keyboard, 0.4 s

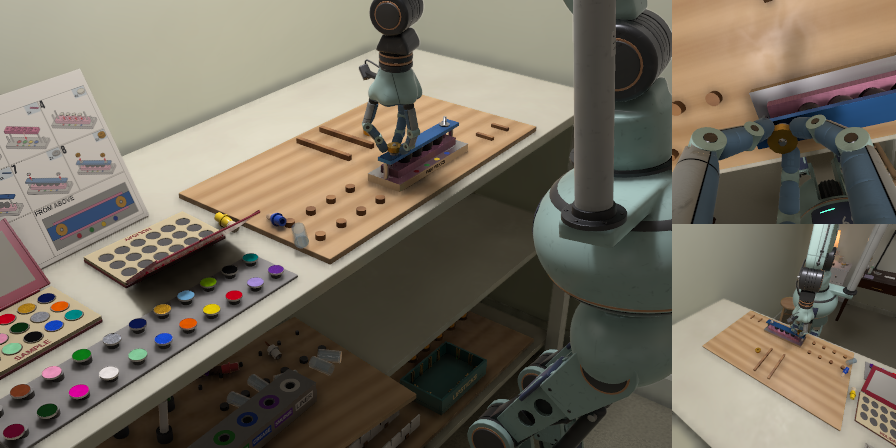R 98 692 1500, 0 100 0, 100 0 9, 21, tips 0 -19 147, 15 6 146, -13 15 146. Base. Camera 779, -1 50 87, 100 1 0

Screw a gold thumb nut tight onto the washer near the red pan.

> q2 x13 thumb 0 -10 4 index 12 -1 5 middle -5 17 5
